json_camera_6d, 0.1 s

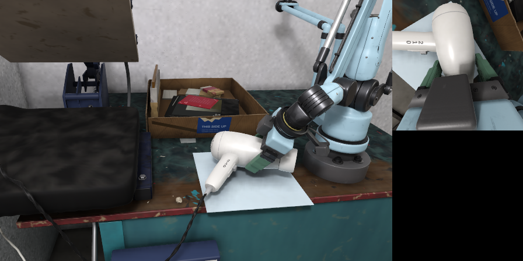R 149 54 698, -34 50 79, 33 -73 60, 82. Camera 421, 3 -89 -45
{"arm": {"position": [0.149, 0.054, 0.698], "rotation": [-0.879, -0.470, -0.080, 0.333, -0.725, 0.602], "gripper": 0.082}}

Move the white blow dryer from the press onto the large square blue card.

{"arm": {"position": [0.149, 0.067, 0.704], "rotation": [-0.876, -0.475, -0.080, 0.335, -0.720, 0.608], "gripper": 0.072}}
